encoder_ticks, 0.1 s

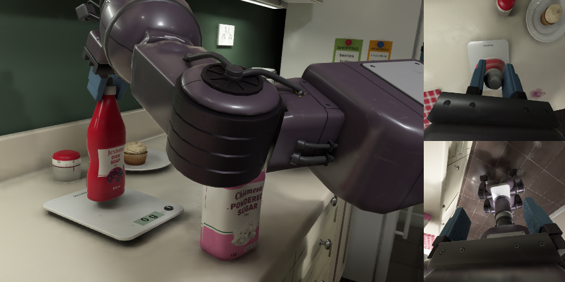R joints 116 46 -63 115 -66 97 -82, 459 6 299, 0 0 -100, 0 -100 0, 94. L joints -34 78 67 99 77 -84 -158, 401 742 237, 42 28 -87, 55 -83 -1, 30. Torso joints 197. Camera -358 693 339, 95 -19 -25, -18 -98 6
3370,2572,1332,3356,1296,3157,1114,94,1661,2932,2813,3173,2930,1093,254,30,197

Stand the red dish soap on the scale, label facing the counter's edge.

3369,2573,1333,3357,1296,3156,1114,94,1664,2921,2806,3182,2926,1105,251,24,197
